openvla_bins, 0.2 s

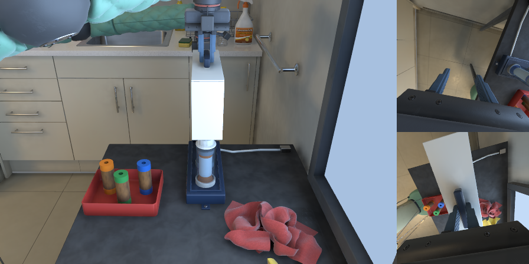R 22 -200 894, 0 88 48, 100 0 0, 16. L 21 -230 1278, 0 88 48, 0 48 -88, 60. Camera 1416, 0 -88 -48

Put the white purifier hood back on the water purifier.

126 145 138 127 129 127 2 128 128 128 128 128 128 138
